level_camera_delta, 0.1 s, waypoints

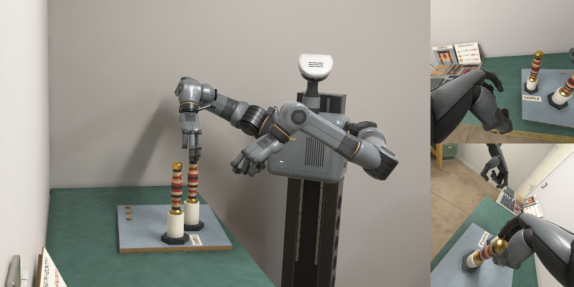R -55 381 1843, 0 100 1, 12 1 -99, 35, tips 16 21 124, 26 72 124, 6 72 125, -13 41 66. L 111 390 1640, -18 90 39, 77 -11 63, 25, tips 18 -18 108, 26 -74 109, 6 -44 75, -13 -40 66. Camera 648, 1 18 98, 100 -4 0

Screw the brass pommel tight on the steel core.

R499500499500407499501t500500500i500500500m500500500r500500500 L500500499501500501500t500500500i500500500m500500499r500500500
